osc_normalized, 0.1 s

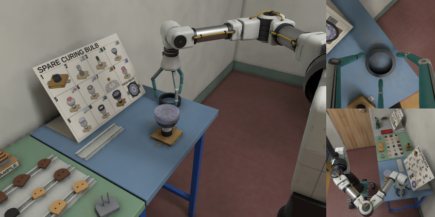R 605 -296 32, 0 0 -100, -93 -36 0, 111, tips 0 -62 200, 54 31 200, -53 31 200. Base. Camera 100 528 644, 45 -69 -57, -83 -55 0

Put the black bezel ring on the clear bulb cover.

[0.001, -0.001, -0.008, 0.000, 0.000, 0.000, -0.17, 0.000, 0.007, 0.000, -0.007, -0.003, 0.000, 0.006, -0.003, 0.000, 0.000, 0.000, 0.000]
